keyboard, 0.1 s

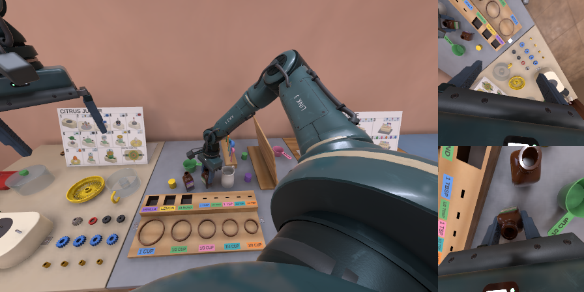R -54 509 430, -16 98 -14, -63 1 78, 39. L -308 166 244, 0 100 0, -77 0 -64, 110. Base. Head -40 38. Camera 564, 0 61 79, 100 0 0

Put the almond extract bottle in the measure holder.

R> a1 r10 s1 x38
